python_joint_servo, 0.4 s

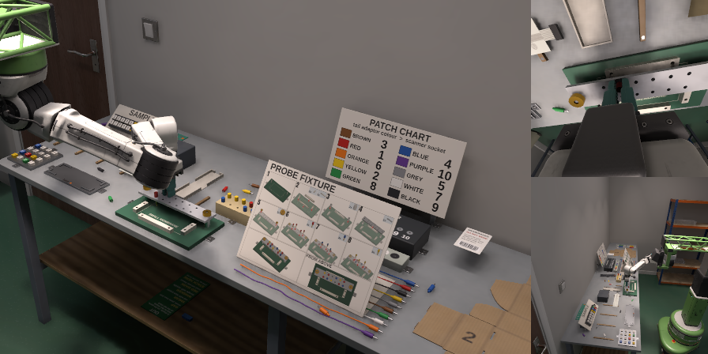R joints 74 72 -112 127 62 -84 57, 718 -103 69, 0 0 -100, 0 -100 0, 11. Torso joints 472. Base. Camera -480 -1333 1079, 71 50 -49, 59 -81 3
arm.servo_j([1.291, 1.254, -1.957, 2.209, 1.081, -1.467, 1.002])
arm.gripper.move(0.011)
torso.move(0.472)
base.move(0.000, 0.000, 0.000)

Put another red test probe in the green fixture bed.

arm.servo_j([1.291, 1.254, -1.957, 2.207, 1.081, -1.467, 1.001])
arm.gripper.move(0.026)
